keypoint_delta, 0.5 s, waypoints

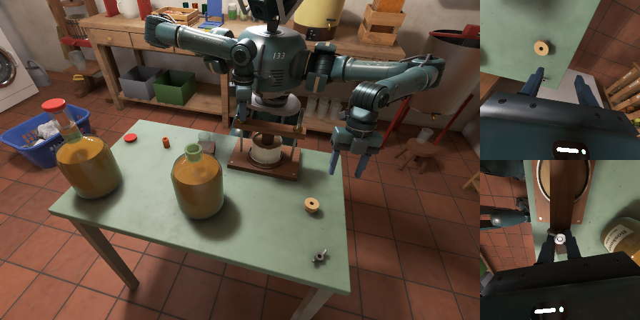R 17 450 697, 0 100 0, 4 0 -100, 21. L 301 472 453, -4 97 -24, 99 0 -17, 60. Base. Camera 1400, 1 69 72, 100 -2 0

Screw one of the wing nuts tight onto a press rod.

R500500501503499479497499521 L499500501
